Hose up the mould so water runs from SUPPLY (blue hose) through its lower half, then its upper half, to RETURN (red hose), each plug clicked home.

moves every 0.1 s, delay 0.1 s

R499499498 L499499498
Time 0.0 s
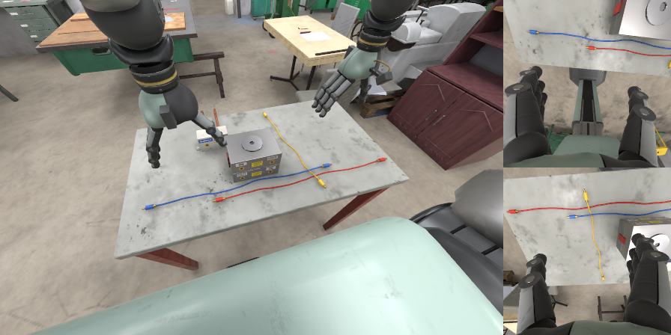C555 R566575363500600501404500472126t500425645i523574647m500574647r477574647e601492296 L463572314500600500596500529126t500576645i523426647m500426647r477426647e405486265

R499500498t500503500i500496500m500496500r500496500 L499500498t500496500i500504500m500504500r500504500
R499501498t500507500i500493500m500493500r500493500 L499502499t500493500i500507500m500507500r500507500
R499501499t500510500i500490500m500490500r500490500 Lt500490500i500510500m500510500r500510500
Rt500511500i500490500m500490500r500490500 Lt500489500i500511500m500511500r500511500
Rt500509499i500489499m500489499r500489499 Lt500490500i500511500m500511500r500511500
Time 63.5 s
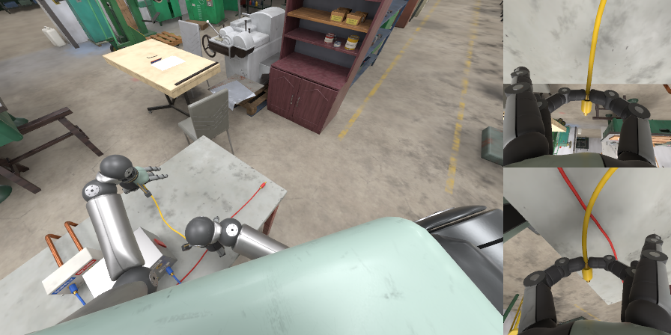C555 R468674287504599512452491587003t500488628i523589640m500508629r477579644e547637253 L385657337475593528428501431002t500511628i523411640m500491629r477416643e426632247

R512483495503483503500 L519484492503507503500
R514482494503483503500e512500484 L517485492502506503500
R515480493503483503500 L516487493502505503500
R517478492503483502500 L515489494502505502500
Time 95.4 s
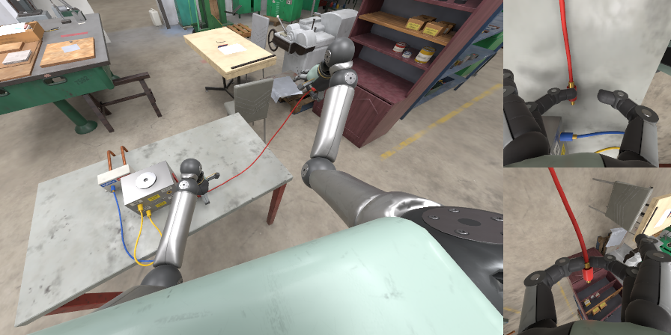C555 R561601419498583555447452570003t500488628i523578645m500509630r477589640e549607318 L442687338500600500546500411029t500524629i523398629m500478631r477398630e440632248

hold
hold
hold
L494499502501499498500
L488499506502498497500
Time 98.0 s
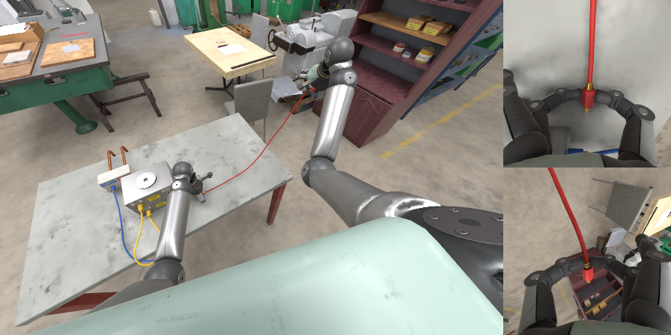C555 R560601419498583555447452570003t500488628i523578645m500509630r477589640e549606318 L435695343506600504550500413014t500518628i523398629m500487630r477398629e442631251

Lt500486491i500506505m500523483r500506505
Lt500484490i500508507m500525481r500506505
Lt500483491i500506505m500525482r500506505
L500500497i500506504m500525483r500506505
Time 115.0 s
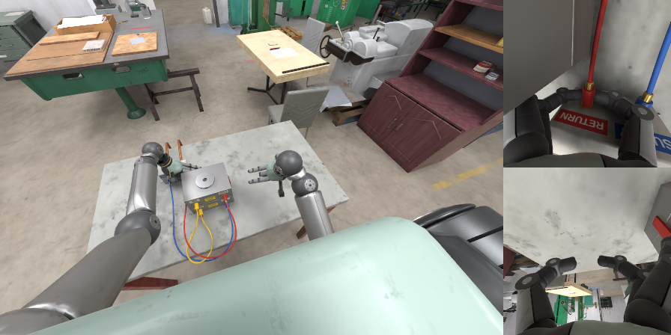C555 R523652348494591542401500487029t500476629i523602629m500522631r477599633e556637249 L412687363523597505409523465010t500516628i523421645m500489629r477412641e426614278

L502500497
L502500497
hold
hold
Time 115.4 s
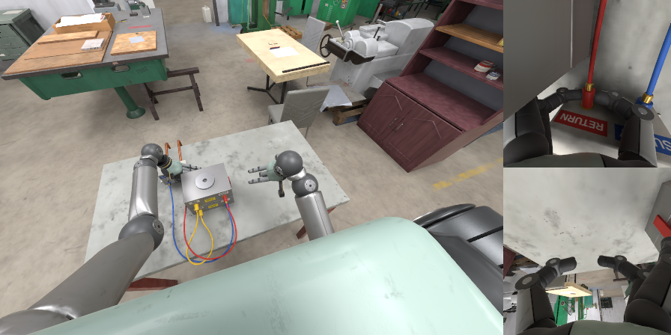C555 R523652347494591541401500487029t500476629i523602629m500522631r477599633e557637248 L412687362523597505409523465010t500516628i523421645m500489629r477412641e427615275

Lt500492496m500515492r500499499
Lt500499500m500501500r500499500
Lt500501500m500501500
Lm500500499
Lt500501499m500500499
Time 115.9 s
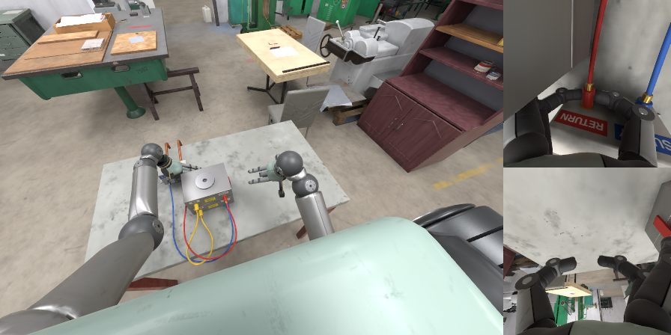C555 R523652347494591541401500487029t500476629i523602629m500522631r477599633e557637248 L412687362523597505409523465012t500517628i523421645m500487630r477413641e427615276

hold
Lt500504500m500497500
Lt500505500m500496500
hold
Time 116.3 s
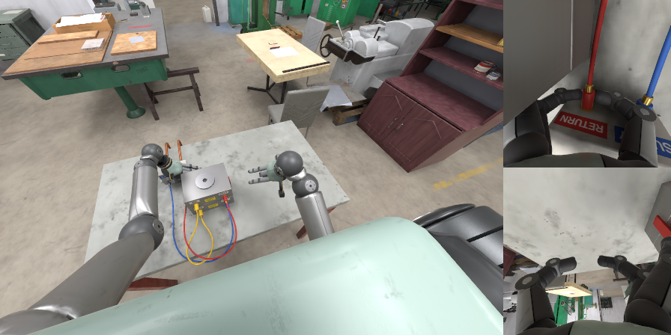C555 R523652347494591541401500487029t500476629i523602629m500522631r477599633e557637248 L413687361523597505409524465017t500520628i523421645m500485630r477412640e427615275

Lt500502500i500492496m500497500r500496498
L501496499
L501492499r500497498
L501485499t500499501i500491494r500495496
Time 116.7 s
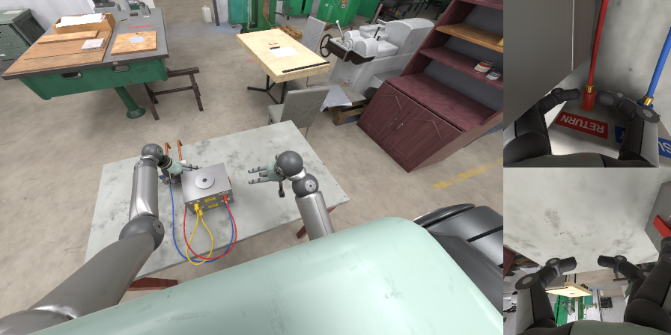C555 R523652347494591541401500487029t500476629i523602629m500522631r477599633e557637248 L413687362523597505409524465023t500522627i523417643m500482630r477408638e428615275

L500479498t500498501i500488492r500492493
L499481498i500487491m500499501r500492494
L500490499i500490492e495495504
Li500494495e489493506
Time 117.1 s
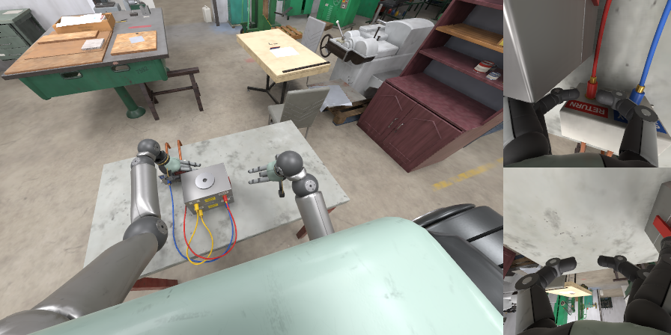C555 R523652347494591541401500487029t500476629i523602629m500522631r477599633e557637248 L413680361523597505409524465022t500521628i523405635m500482630r477406636e430616275

Li500496496r500496496e486492506
Lr500496496e485491506
Le484490506
Lr500497498e484489507
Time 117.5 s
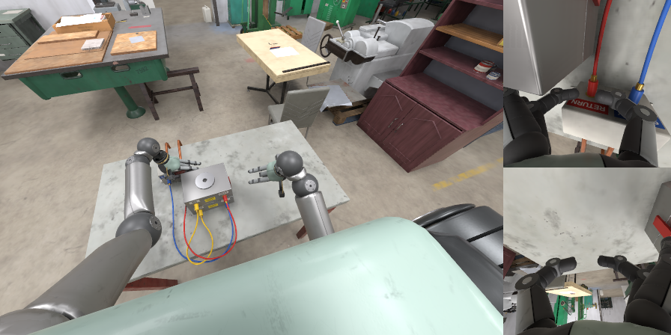C555 R523652347494591541401500487029t500476629i523602629m500522631r477599633e557637248 L413679362523597505409523465022t500521628i523399630m500481631r477402633e425613277

Lr500495496e483488507
Lr500496496e482486507
L501499499r500497497e482485507
Lr500498498e482484508
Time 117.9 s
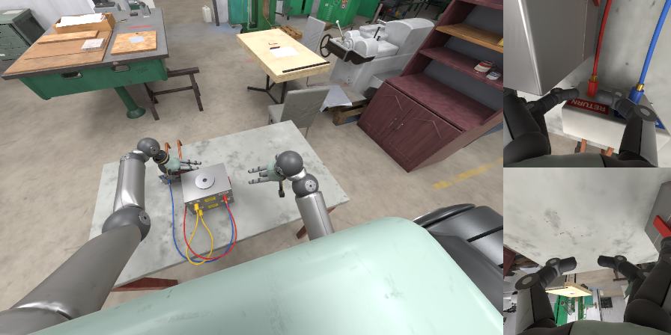C555 R523652347494591542401500487029t500476629i523602629m500522631r477599633e557637248 L413680362523597505409523465022t500521628i523398629m500481631r477399631e419609279

L501498498r500496496e483484508
Lr500496496e485483508
Le487483508
L501499498e489483508
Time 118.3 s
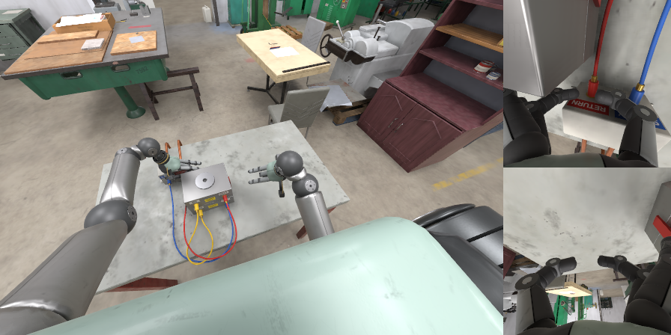C555 R523652347494591541401500487029t500476629i523602629m500522631r477599633e557637247 L413679362523597505409523465022t500521628i523398629m500481631r477400632e412603282

Le490483508
Le492483509
Le495484509
Le496485509
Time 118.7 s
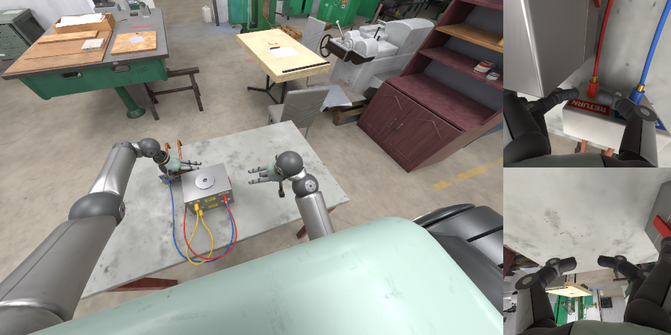C555 R523652347494591542401500487029t500476629i523602629m500522631r477599633e557637247 L413680362523597505409523465022t500521628i523398629m500481631r477401632e407597284

Le497482510
L502498498e495478513
Le494474514
L498499497499500500500
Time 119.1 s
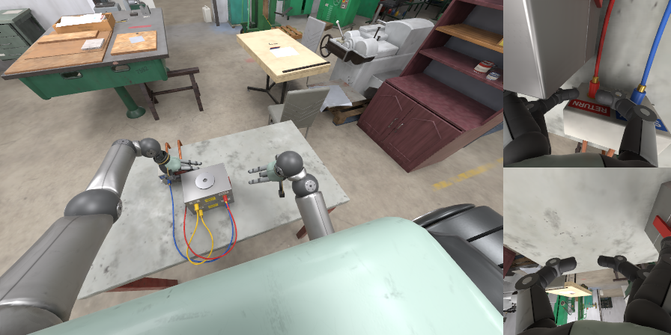C555 R523652347494591542401500487029t500476629i523602629m500522631r477599633e557637248 L414680362523597506409523466022t500521628i523398629m500481631r477401632e406594286

Le501486509
L502499497
Le500490506
L499489497t500503501m500497500
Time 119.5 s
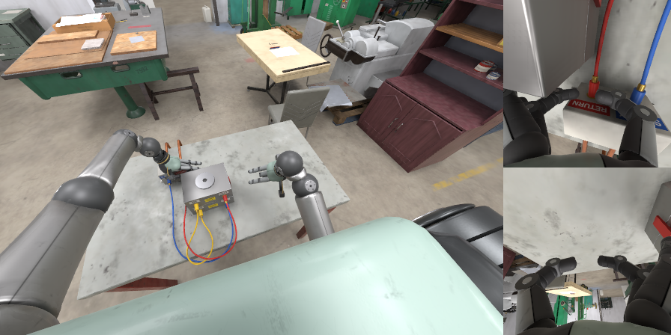C555 R523652346494591541401500487029t500476629i523602629m500522631r477599633e557637247 L413679362523597505409523465022t500521628i523398629m500481631r477401632e405588288

L495471496
L491460493e477488492
L485454492t500502500e473477494
L480455489e469468492
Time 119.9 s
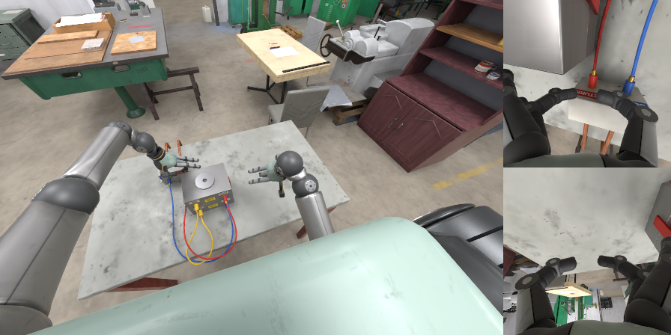C555 R523652346494591541401500487029t500476629i523602629m500522631r477599633e557637247 L410667361523597506409523465027t500523629i523398629m500479631r477401632e394581285

L475458486e469465490
L471463482e471468488
L468468479e472471484
L469476478e475473483
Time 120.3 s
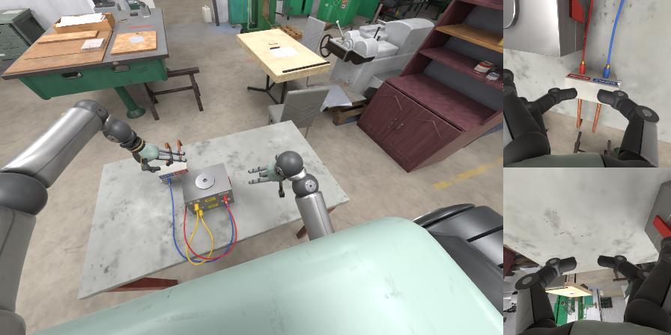C555 R523652347494591541401500487029t500476629i523602629m500522631r477599633e557637247 L400652356523597506409523466028t500524629i523398629m500478631r477401632e383571280

L472483480e481478485
L481490485e488484490
L493496493e496492498
L500499498499500500500e503500503
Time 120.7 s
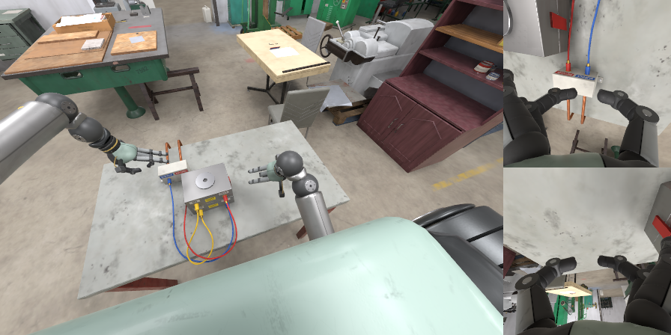C555 R523652347494591542401500487029t500476629i523602629m500522631r477599633e557637248 L388644348523597506409524465028t500524629i523398629m500478631r477401632e373561272

hold
hold
hold
hold
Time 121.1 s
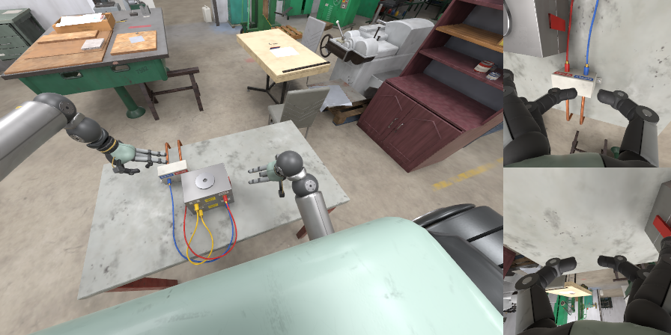C555 R523652347494591541401500487029t500476629i523602629m500522631r477599633e557637247 L387644347523597505409523465028t500524629i523398629m500478631r477401632e373561272

hold
L502498499
hold
hold
hold
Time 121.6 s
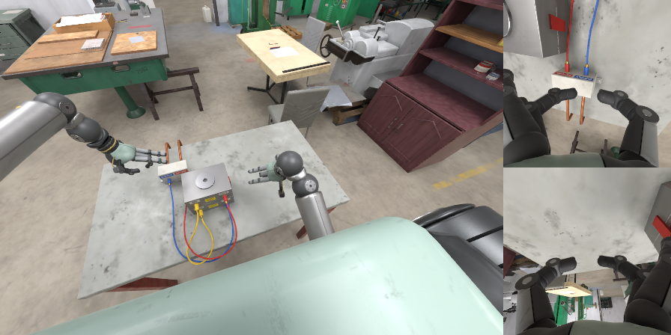C555 R523652347494591542401500487029t500476629i523602629m500522631r477599633e557637248 L387644348523597505409523465028t500524629i523398629m500478631r477401632e373561272

hold
hold
hold
hold
